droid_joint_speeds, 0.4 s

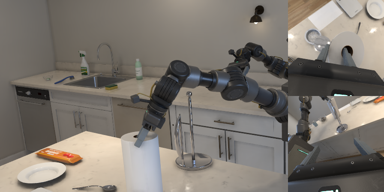R joints 91 34 -54 104 -56 35 -79, 471 -25 1212, -18 91 -37, 97 9 -23, 110. L joints -17 123 -20 29 -55 55 -81, 341 917 1191, 44 32 -84, 60 -80 0, 43. Torso joints 665. Camera -539 1865 1670, 64 -73 -24, -76 -64 -9

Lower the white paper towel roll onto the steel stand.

[-0.02, 0.01, 0.00, 0.03, 0.01, -0.01, 0.00, 0.00, 0.02, -0.02, 0.08, -0.01, -0.12, -0.08, -0.11, 0.68, 0.047]
